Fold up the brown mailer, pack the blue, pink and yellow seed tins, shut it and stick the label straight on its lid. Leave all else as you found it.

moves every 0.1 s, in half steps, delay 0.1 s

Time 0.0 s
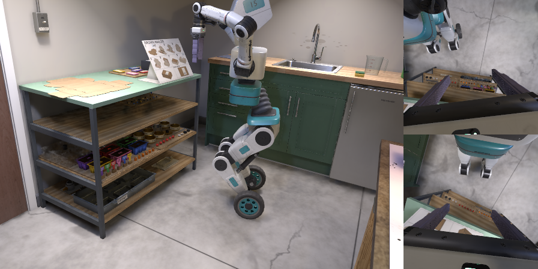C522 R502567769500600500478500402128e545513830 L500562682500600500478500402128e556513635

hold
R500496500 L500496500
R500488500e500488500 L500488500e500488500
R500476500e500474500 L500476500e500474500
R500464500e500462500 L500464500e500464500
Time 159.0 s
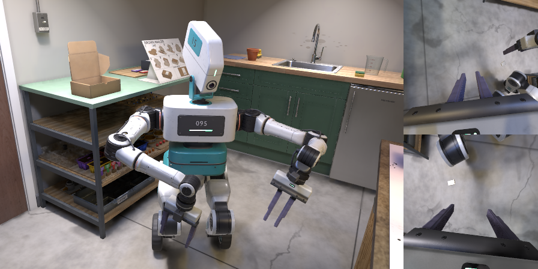C522 R483706488482597515589523461101e431617504 L570667470464593492414470541030e626619542

R410590488494490489503e425532527
R411592490492488486500e421530535
R412592494487486483500e416530544
R412592504483484478500
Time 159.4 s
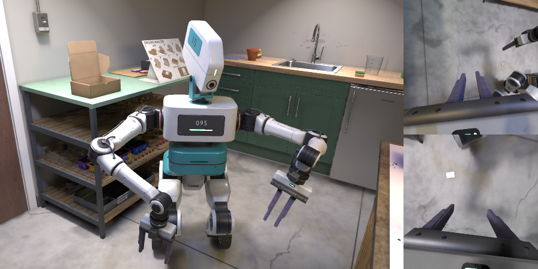C522 R463726485490599510594513467104e414625510 L570667470464593492414470541030e626619542

R415588514482482476500
R417586526481482475500
R420584534479482473500
R423582544479482473500
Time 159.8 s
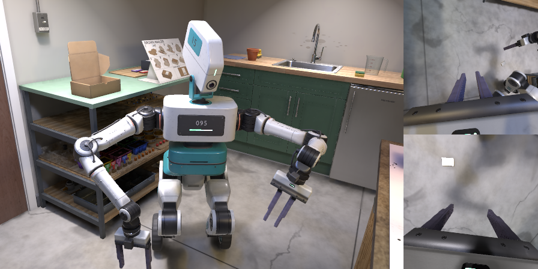C522 R445745489508600496598492480104e394631524 L570667470464593492414470541030e626619542

R429582555481482475500
R435582563481484479500
R441582571484488482500
R447584576487492490500
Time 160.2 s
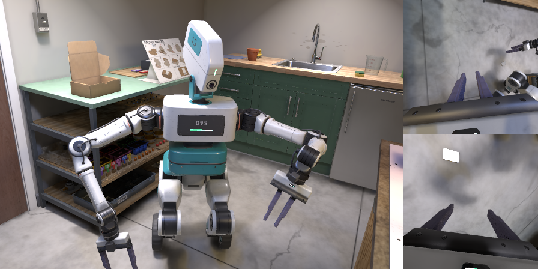C522 R430764502526595485596473495104e382636540 L570667470464593492414470541030e626619542

R454582575492494499500e502546529
R473570566498496504500e502552539
R483556551500500507500
R484550545502502509500 L500500500
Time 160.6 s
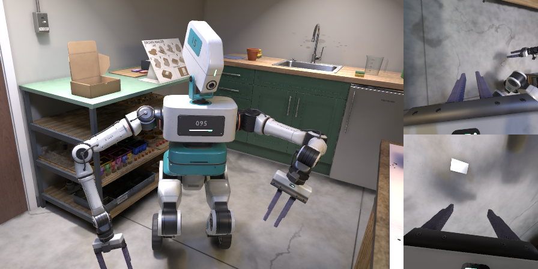C522 R422780517528594482596471500104e382645548 L570667470464593492414470541030e626619542

R484552548503504510500
R489564561508506517500
R488576577510508523500
R490586586512510529500
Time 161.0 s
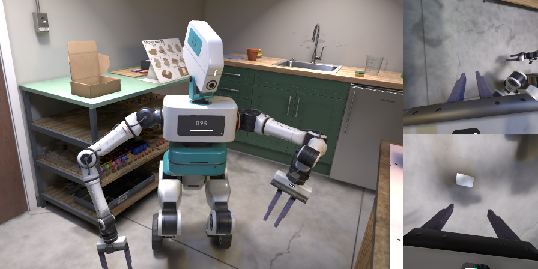C522 R419793529518597486598481496104e384657559 L570667470464593492414470541030e626619542

R492588589514510532500
R497560562510508523500
R499522526
hold
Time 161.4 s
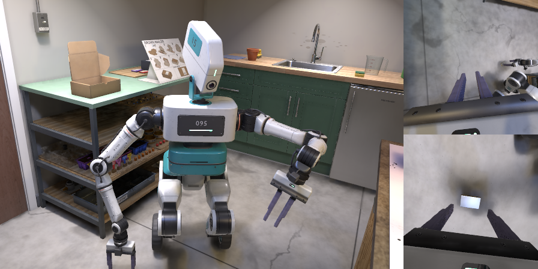C522 R417808545500600493599499489104e394671569 L570667470464593492414470541030e626619542

hold
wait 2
R500532497493498500497
R500562497487498503500e559550531
R501568504
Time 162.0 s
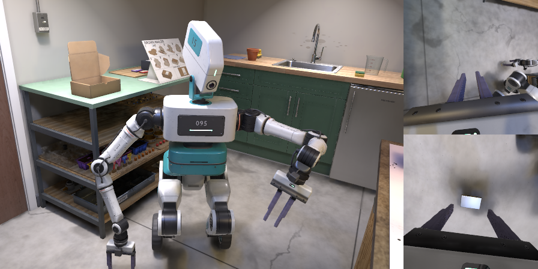C522 R417810544499600491599500489104e396674570 L570667470464593492414470541030e626619542

R498558507496500501500
R500544500
R500532500
R499522498
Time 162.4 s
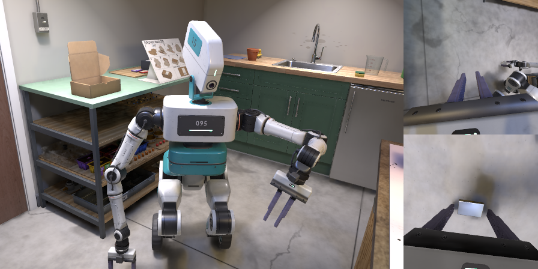C522 R417823545499599486599499490101e410683571 L570667470464593492414470541030e626619542

R500514497501500502460
R499506498501500502460
R506504498500500500460
R503504500498500501490
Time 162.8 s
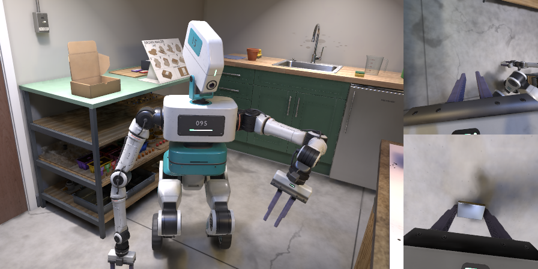C522 R417826545499599487599500490079e416685568 L570667470464593492414470541030e626619542

R502502503500500500490
R504482505500502500490
R503458500
R495432494
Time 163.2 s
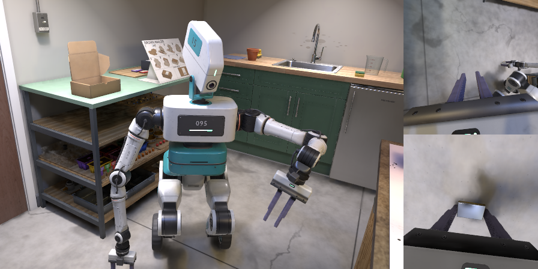C522 R418824546499599487599500489079e413684570 L570667470464593492414470541030e626619542

R499414498e412446547
R500410500e427448553
R500442497499498498500e458466534
R499480498
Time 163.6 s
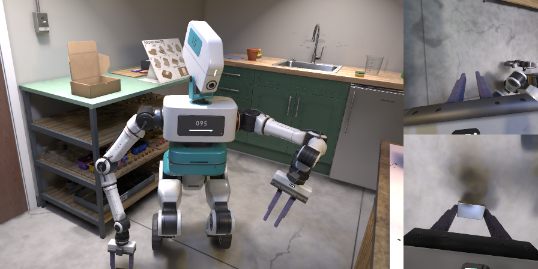C522 R417807545498599486599501489079e395674580 L570667470464593492414470541030e626619542

R500498500
hold
R501494494499500496500
R500462460492504476500
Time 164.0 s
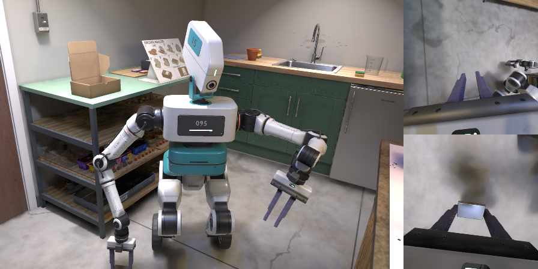C522 R417805545499599486599500490079e394672581 L570667470464593492414470541030e626619542

R498430426483508458500
R498428428484506459500
R502442443490504470500
R502452453490504477500
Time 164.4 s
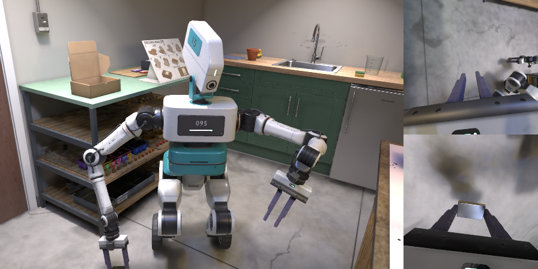C522 R417794533520595477596476487079e384662574 L570667470464593492414470541030e626619542

R502452456491504479500
R510438447490504477500
R517416429491504474500
R532404423492504476500
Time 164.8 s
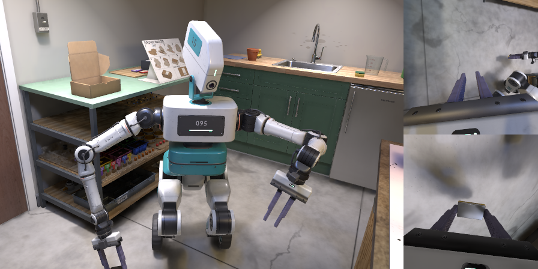C522 R418782522535588469590459486079e379651560 L570667470464593492414470541030e626619542

R543400424492502483500
R555402430
R560406434497500500500
R565408437499500506500
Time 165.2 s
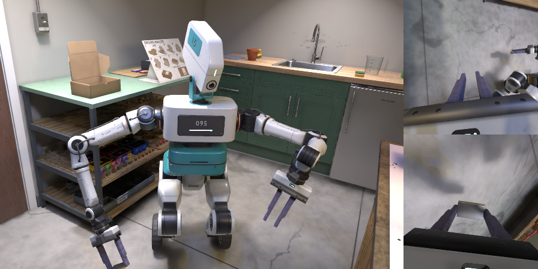C522 R427761505545582464585448487079e376638554 L570667470464593492414470541030e626619542

R569410442500498510500
R575412447503498513500e505474471
R578414450504498515500e513478457
R579414455505498519500
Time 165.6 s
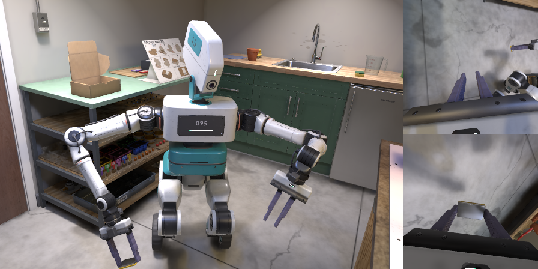C522 R442741493539585465588455487079e375630551 L570667470464593492414470541030e626619542

R580416459507498522500
R582418462510500523500
R586420467513502523500
R587422476515502526500
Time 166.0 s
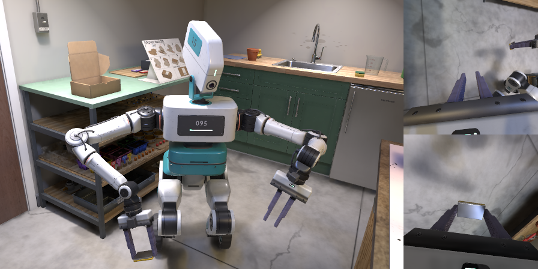C522 R460722484525592469594469486079e383627536 L570667470464593492414470541030e626619542

R589422485519504528500e613466391
R594422494521506527500e626458401
R597424501520508523500e630460420
R599426510517510519500
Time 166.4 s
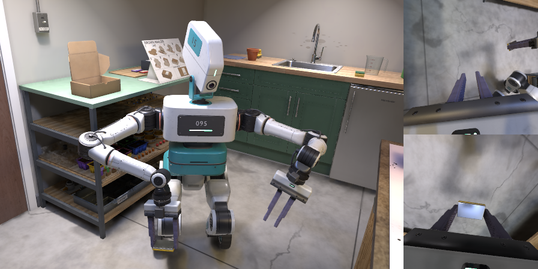C522 R480705480505598482598491480079e406621514 L570667470464593492414470541030e626619542

R601426516511510514500
R603424517504508509500
R602422515501508504500
R601422513496508501500
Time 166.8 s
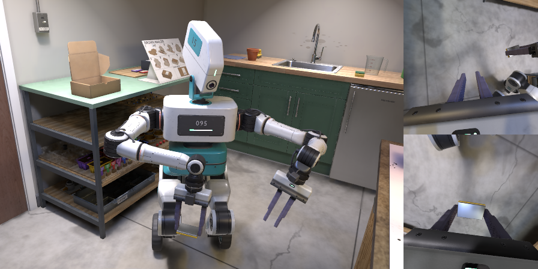C522 R501689484493599491596505473079e433613504 L570667470464593492414470541030e626619542

R603422512493508498500
R604420514491506494500
R603420512489506496500
R574442508492506496500
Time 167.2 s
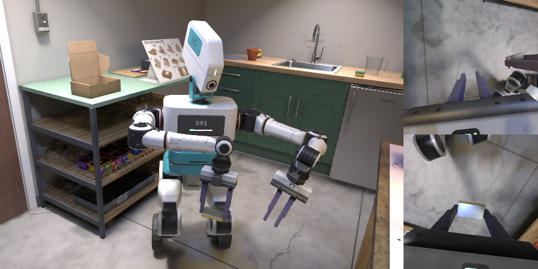C522 R524671487492599488594503467079e454604504 L570667470464593492414470541030e626619542

R534474504
R504496499498500497500
hold
hold
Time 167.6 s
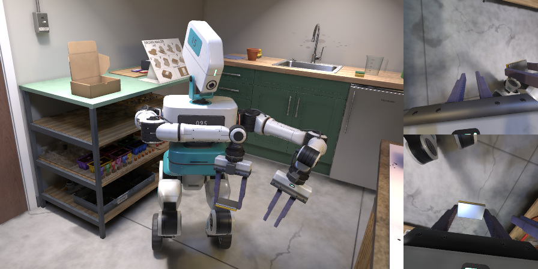C522 R533663488494599484594500465079e463600506 L570667470464593492414470541030e626619542

R500498500 L500498500
R500492500e503490500 L500492500e500492500
R500484500e503482500 L500484500e500484500
R500478500e500478500 L500478500e500476500
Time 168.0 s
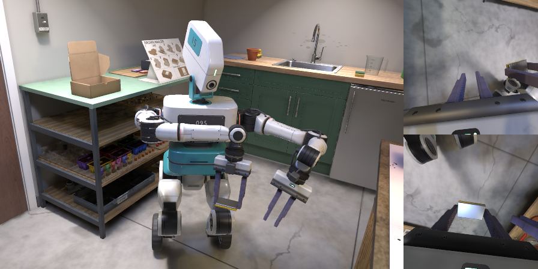C522 R533663488494598484594500465079e463599506 L570666470464593492414470541030e626618542

R500472500e500470500 L500474500e500470500
R500466500e503464500 L500464500e498464501
R500458500e503458500 L500458500e500460500
R500452500e501456502 L500452500e499458498
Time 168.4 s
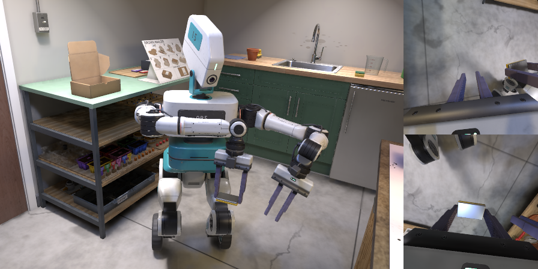C522 R533656488494598484594500465079e463593506 L570660470464593492414470541030e626612542

R500452500e501458502 L500452500e499460498
R500460500e501464502 L500460500e497464500
R500468500e502468499 L500468500e500468500
R500464500e502462499 L500464500e500462500
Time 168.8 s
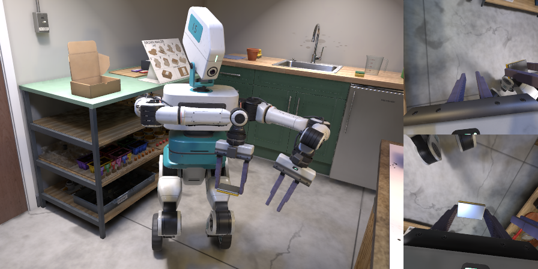C522 R534647488494598484594500465079e463584507 L570650470464593492414470541030e626603542

R500458500e500458500 L500458500e500456500
R498462501e500460500 L500462500e500460500
R500462500e500462500 L500462500e500464500
R500460500e503462500 L500460500e500462500
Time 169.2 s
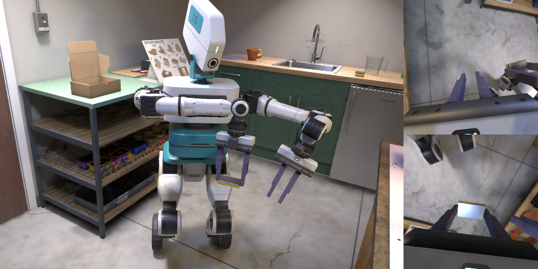C522 R533639488494598484594500465079e463576507 L570642470464593492414470541030e625595542

R500464500e503466500 L500464500e500464500
R500470500e502468499 L500470500e500468500
R500464500e502462499 L500464500e500464500
R500456500e500456500 L500456500e500458500
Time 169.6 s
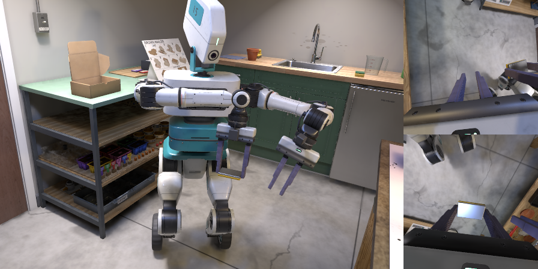C522 R533631488494598484594500465079e463568507 L570634470464593492414470541030e625587542

R500458500e503456500 L500458500e500456500
R500460500e500460500 L500462500e500458500
R500462500e500462500 L500462500e500462500
R500462500e500462500 L500460500e500464500
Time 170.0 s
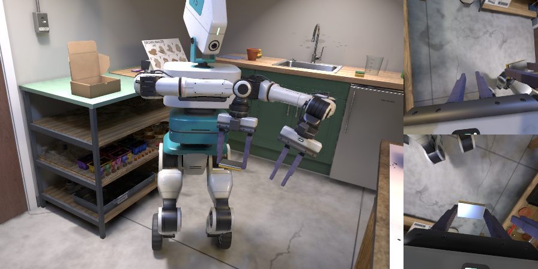C522 R534622488494598484594500465079e463559507 L570625470464593492414470541030e625578542

R500460500e502462499 L500460500e500462500
R500456500e502458499 L500458500e500458500
R500456500e503454500 L500456500e500454500
R500460500e501456502 L500460500e501456502
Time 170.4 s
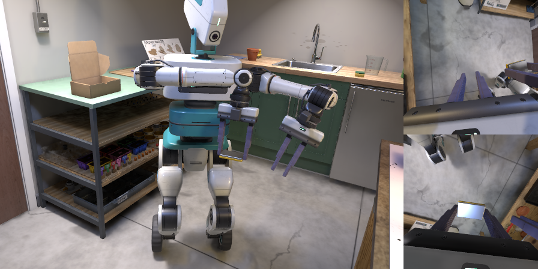C522 R534613488494598484594500465079e463550506 L570616470464593492414470541030e625569542

R500466500e500466500 L501466502e501464502
R500466500e500468500 L500466500e500468500
R500466500e500468500 L500468500e500468500
R500466500e500466500 L500466500e500468500
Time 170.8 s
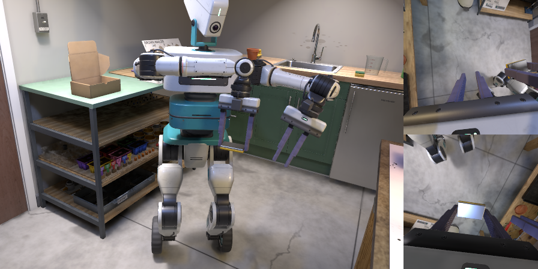C522 R534605488494598484594500465079e463542507 L570608470464593492414470541030e626561542

R500466500e502466499 L500466500e500466500
R500460500e502460499 L500460500e500460500
R498456501e500456500 L500456500e500456500
R498458501e500458500 L500458500e499458498
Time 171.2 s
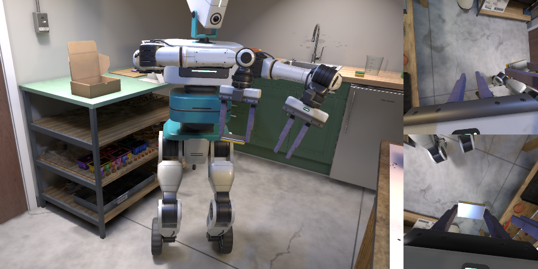C522 R534597488494598484594500465079e463534506 L570600470464593492414470541030e626553542

R500460500e503460500 L500460500e500460500
R502464499e503462500 L500464500e500462500
R500464500e503462500 L500464500e500464500
R500464500e500466500 L500464500e500466500
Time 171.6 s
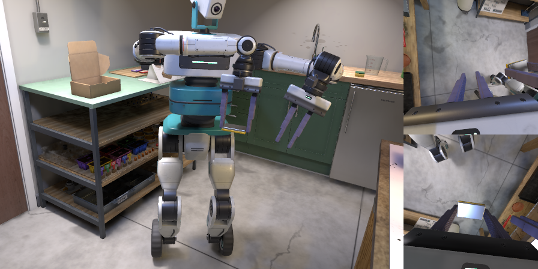C522 R534588488494598484594500465079e463525507 L570591470464593492414470541030e626544542

R500466500e500466500 L500464500e500466500
R499468498e502466499 L500468500e500466500
R499468498e502466499 L500470500e500464500
R500474500e502468499 L500474500e501466502
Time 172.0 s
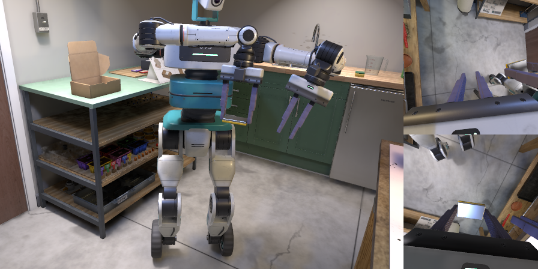C522 R533581488494598484594500465079e463517507 L570584470464593492414470541030e626537542

R500482500e502476499 L500480500e501476502
R500488500 L500488500e499488498
Le500496500
R500498500
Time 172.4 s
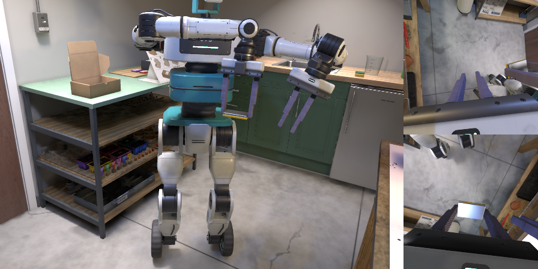C522 R533576488494598484594500465079e463512506 L570580470464593492414470541030e626532542

hold
hold
B499500499
B496500495
B491500487
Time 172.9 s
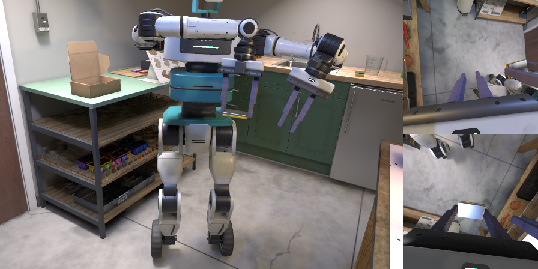C522 R533576488494598484594500465079e462512506 L570580470464593492414470541030e626531542

B485500478
R498498501500500500500 L497498502 B479501469
B474501461
R498498501 L498500501 B469501453
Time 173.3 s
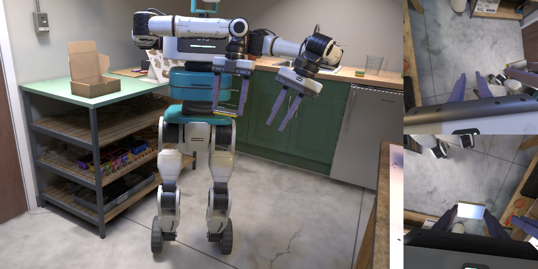C522 R525576494493599484591500458079e457512515 L559580473463593495417470548030e622531541

L499500498 B464502446
B460502440
B456503435
L498498501 B453503430
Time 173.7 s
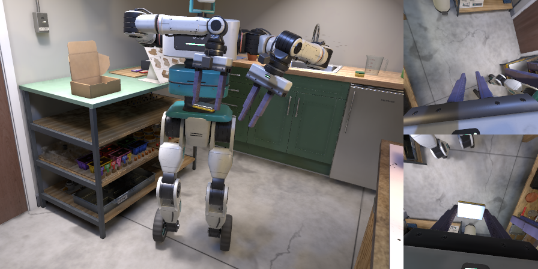C522 R506576508490599486582500443079e444512539 L537580481463593502427470561030e610531538

R498500501 B450503425
B448504421
B447504419
B446504418
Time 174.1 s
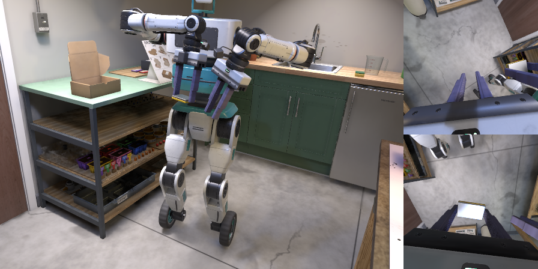C522 R486576532487599488567500426079e432512576 L510580499465593510443470576030e595531537

B446504418
R500498500 B446504419
B447504421
B448504423
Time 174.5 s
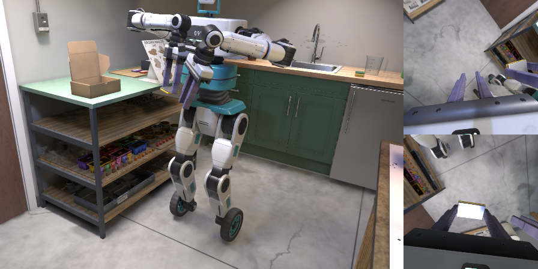C522 R471576562485599492547500412079e430512618 L486580525468593518463470588030e578531540

B451504426
B454503430
B458502436
B461502442
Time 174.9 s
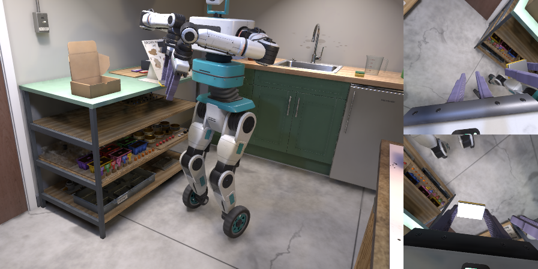C522 R465576591483599495526500403079e437512655 L471579551473593525483470594030e564531547

R502500499 B466502449
B471501456
L500502497 B476501464
L500502497 B481500472
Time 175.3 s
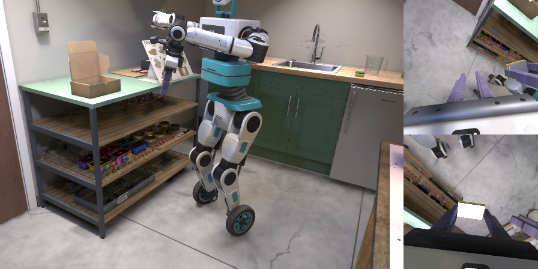C522 R464576611483598498512500401079e447512680 L465579571477593528497470595030e555531553

B487500480
R500500497 L502500499 B493500489
L500500497 B500500494
B508500489
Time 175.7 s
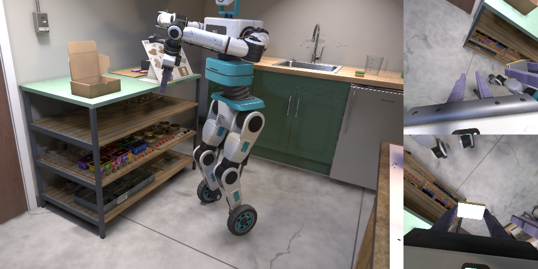C522 R465576618483598499506500400079e452512690 L463579578478593529502470595030e552531556

B518500476
B528499462
R496502501 L494502502 B536498450
B543498440
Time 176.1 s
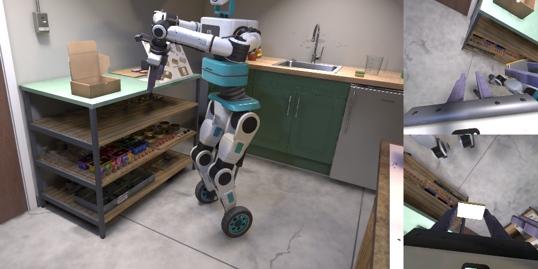C522 R451576622482598500498500400079e446512693 L446579581480593531511470595030e537531553

B548497433
R498500501 L498500501 B552496428
B554496425
B554496425
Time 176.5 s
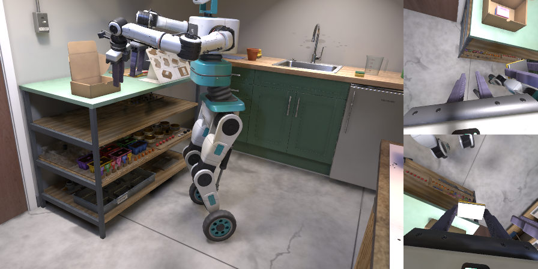C522 R419576636483598504477500403079e430512706 L406579598488593535530470591030e491531551

B551497429
B547497434
B542498442
B535498452
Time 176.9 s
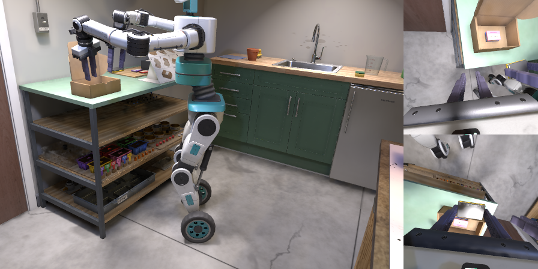C522 R391576657485599507457500410079e416512724 L370580622496593537548470582030e441531559

L502500499 B526499463
B517499476
R503498498 L503498498 B507500490
L502498496
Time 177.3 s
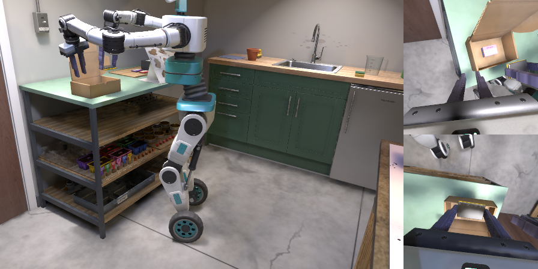C522 R379576669485599509449500414079e410512735 L354580636499593537556470577030e416531568

hold
R502500499
hold
hold
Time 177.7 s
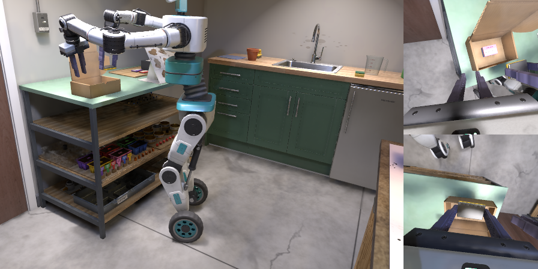C522 R380576668485598509449500414079e410512734 L355579635499593537556470577030e416531568

hold
R471508517499498498500
R440518533498496497500
R426524542498496497500
